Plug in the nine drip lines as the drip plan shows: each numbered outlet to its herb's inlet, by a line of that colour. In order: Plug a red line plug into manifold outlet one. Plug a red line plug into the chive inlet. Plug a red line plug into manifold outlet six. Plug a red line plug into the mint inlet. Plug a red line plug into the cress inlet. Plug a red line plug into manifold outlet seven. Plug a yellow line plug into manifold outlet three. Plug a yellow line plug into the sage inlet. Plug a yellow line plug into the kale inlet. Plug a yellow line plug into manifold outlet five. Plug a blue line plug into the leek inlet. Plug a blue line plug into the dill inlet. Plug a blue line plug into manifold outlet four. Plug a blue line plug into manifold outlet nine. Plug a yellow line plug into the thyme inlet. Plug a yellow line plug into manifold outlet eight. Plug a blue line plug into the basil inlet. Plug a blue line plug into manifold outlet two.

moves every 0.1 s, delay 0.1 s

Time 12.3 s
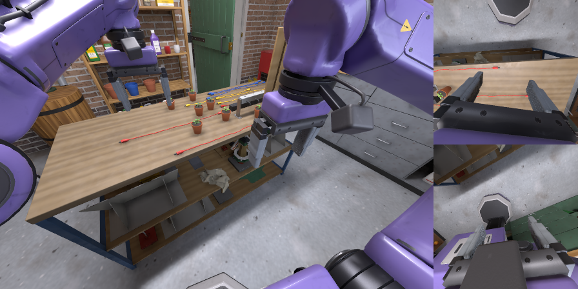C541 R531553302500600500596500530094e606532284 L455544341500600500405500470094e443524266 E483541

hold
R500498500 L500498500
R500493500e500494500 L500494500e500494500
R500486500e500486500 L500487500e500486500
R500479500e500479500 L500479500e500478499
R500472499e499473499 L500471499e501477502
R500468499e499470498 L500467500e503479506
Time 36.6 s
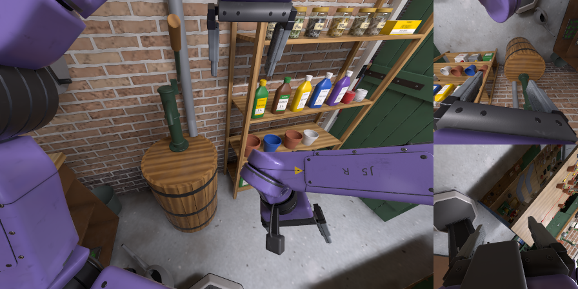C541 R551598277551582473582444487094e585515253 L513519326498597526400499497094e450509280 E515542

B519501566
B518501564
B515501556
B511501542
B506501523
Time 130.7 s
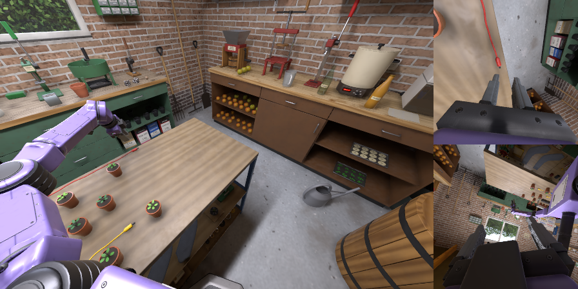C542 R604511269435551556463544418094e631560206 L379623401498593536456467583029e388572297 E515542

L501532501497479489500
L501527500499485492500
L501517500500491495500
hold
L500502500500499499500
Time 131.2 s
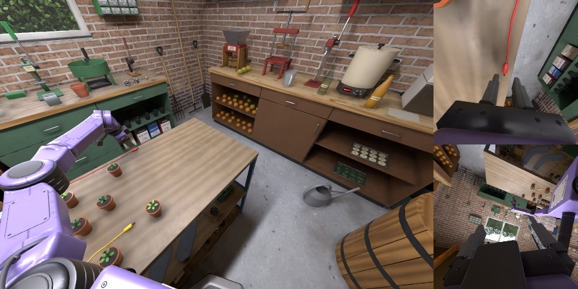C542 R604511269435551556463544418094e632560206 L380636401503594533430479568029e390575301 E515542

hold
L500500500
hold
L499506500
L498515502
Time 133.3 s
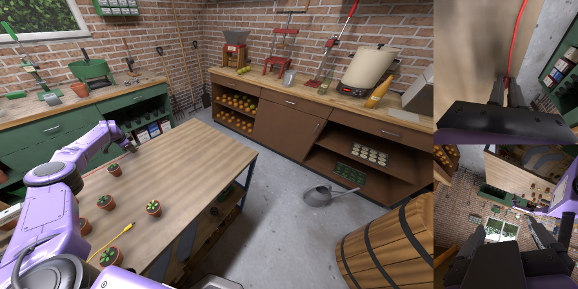C542 R604511269435551556463544418094e631560206 L379648403504594533429479567013e395581305 E515542

L504474498501502502500
L508453497504507506500e479483479
L511439497508514511500e474482474
L513432499512519516500
L514431501514523518500
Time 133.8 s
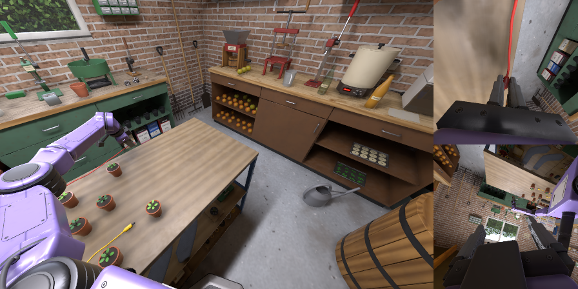C542 R604511269435551556463544418094e632560206 L381633402499592538438470572013e389576299 E515542

L515433503515524520500
L515434504515525520500
L515434504515525521500
L515434504515525520500
L515434503515525520500
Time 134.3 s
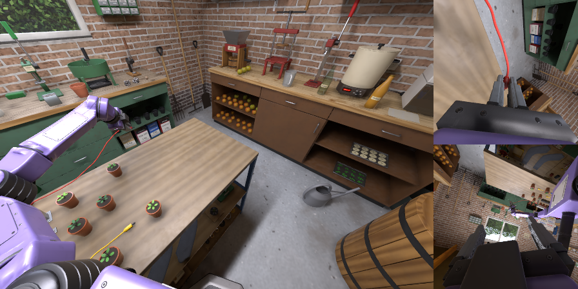C542 R604511269435551556463544418094e632560206 L387605403492581559478441578013e381571289 E515542

L516435503515525520500
L516435503516526521500
L517435503516526521500
L517434503516525521500
L518434502515525520500
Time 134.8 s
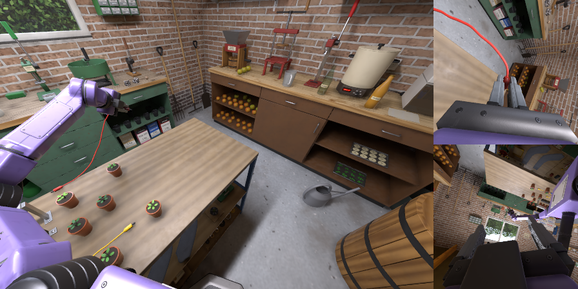C542 R604511269435551556463544418094e632560206 L394578405496563577525426562013e379569284 E515542

L518434502516525520500
L518434502516525520500
L518435501516525521500
L518435498516525521500
L517437491516526521500
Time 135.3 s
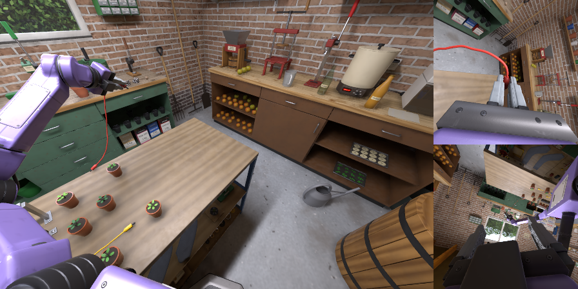C542 R604511269435551556463544418094e632560206 L402551405510545589564429529013e379566284 E515542

L515438483516526520500
L512442472516526520500
L509446461515525520500
L505451450515524519500
L503456443514523519500
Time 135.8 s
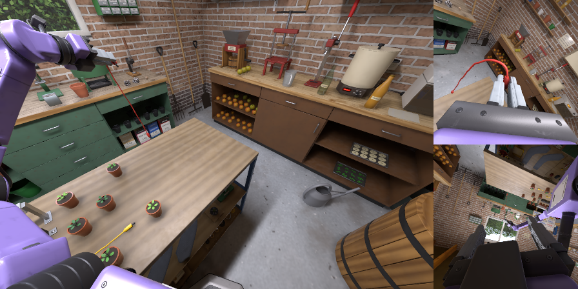C542 R604511269435551556463544418094e631560206 L407527396532531590585449488013e379563283 E515542

L501461438513522518500
L500464436512522517500
L499466435512521517500
L499467435512521517500
L499468437511520516500
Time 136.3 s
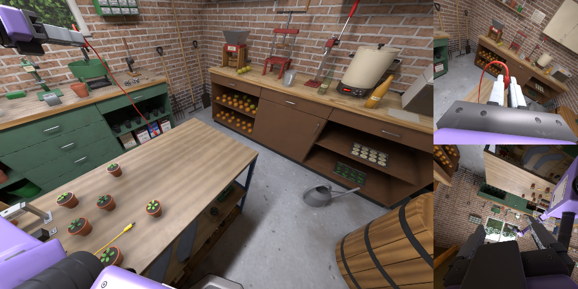C542 R604511269435551556463544418094e632560206 L407510370551525582586477454013e376565277 E515542

L499471442510519515500
L499477453508515512500
L500484466506511509500
L500491481
L500496492501503502500
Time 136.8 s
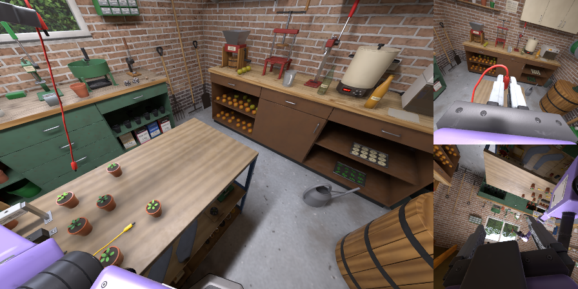C542 R604511269435551556463544418094e632560206 L407500349564525573575499434013e375563275 E515542

hold
hold
hold
hold
hold
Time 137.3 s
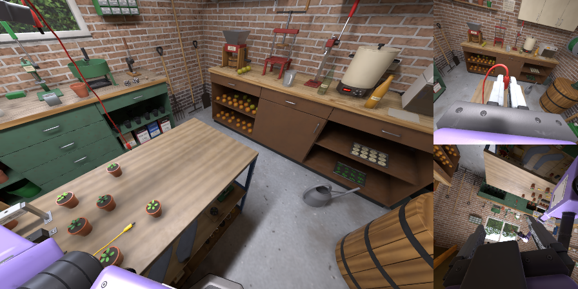C542 R604511269435551556463544418094e632560206 L407499348565526572574500433013e376562275 E515542

B500500504
B500500513
B500500525
L499500499 B500500536
R498500501 L498500499 B500500546
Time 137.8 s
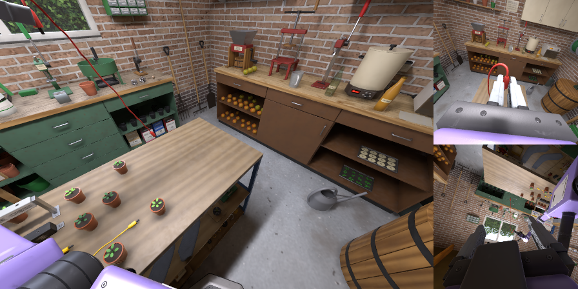C542 R604511269435551556463544418094e631560204 L407499348565526572574500433013e376562277 E515542

B500500555
R499500501 L498500499 B500500563
B500500570
L499500499 B500500575
L499500499 B500500579
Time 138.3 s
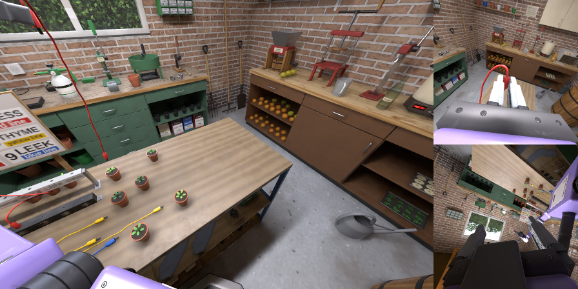C542 R604511270435551556463544418094e631560202 L406500348565526572574500433013e377562279 E515542

B500500581
B500500581
R500500500 B500500580
B500500578
B500500574
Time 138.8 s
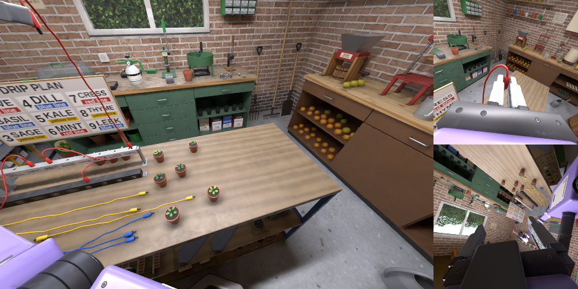C542 R604511270435551556463544418094e631560202 L406500348565526572574500433013e377562279 E515542

B500500567
B500500560
B500500552
R501500499 L501499500 B500500542
B500500532
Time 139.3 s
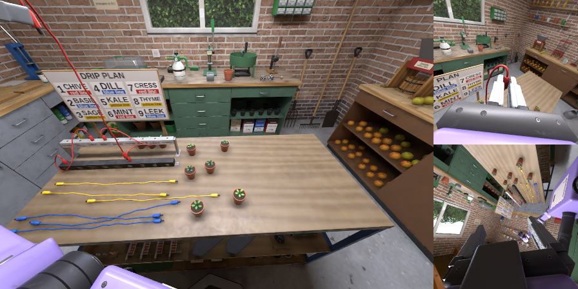C542 R604511270435551556463544418094e631560204 L406500348565526572574500433013e377562277 E515542

L502499501 B500500521
R501500499 B500500510
R501500498 L503500501
hold
L501500500
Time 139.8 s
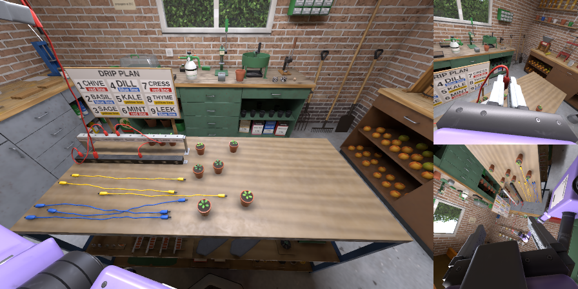C542 R604511269435551556463544418094e632560206 L407499348565526572574500433013e376562275 E515542

hold
hold
L500500500
hold
hold
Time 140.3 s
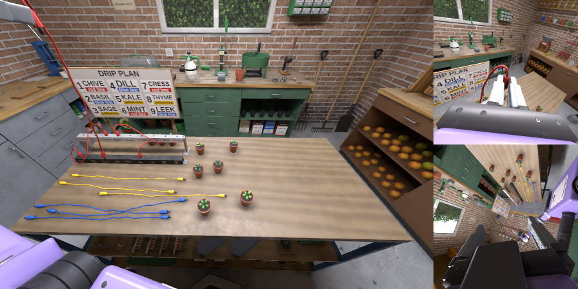C542 R604511269435551556463544418094e632560206 L407500348565526572574500433013e376562275 E515542

hold
hold
hold
hold
hold
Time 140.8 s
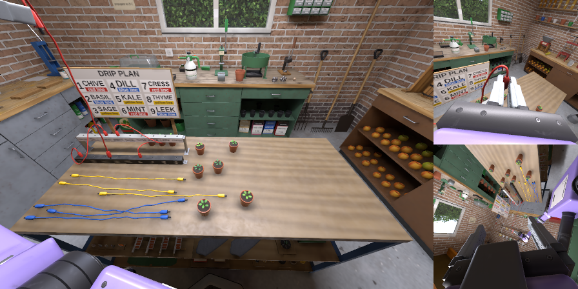C542 R604511269435551556463544418094e632560206 L407500348565526572574500433013e376562275 E515542

hold
hold
hold
hold
hold
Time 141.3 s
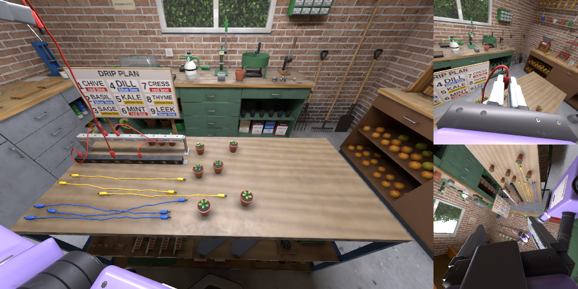C542 R604511269435551556463544418094e632560206 L407500348565526572574500433013e376562275 E515542

hold
hold
hold
hold
hold
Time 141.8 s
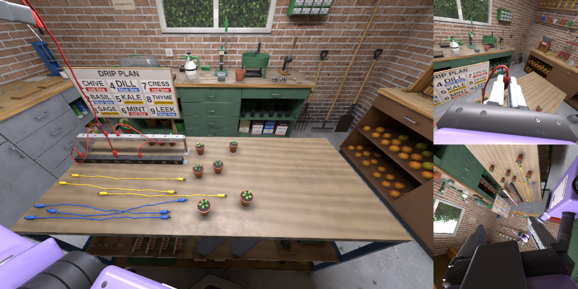C542 R604511269435551556463544418094e631560206 L407500348565526572574500433013e376562275 E515542

hold
hold
hold
hold
hold
